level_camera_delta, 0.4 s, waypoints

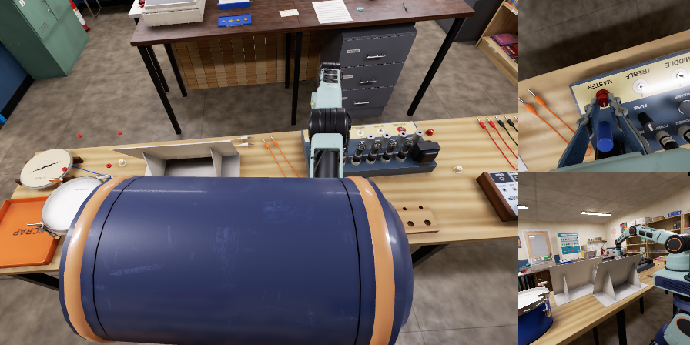R 211 850 803, 1 100 1, 100 -1 3, 21. Base. Camera 945, -5 82 57, 100 6 0

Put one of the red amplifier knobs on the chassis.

R500510500500500500490 B500500500
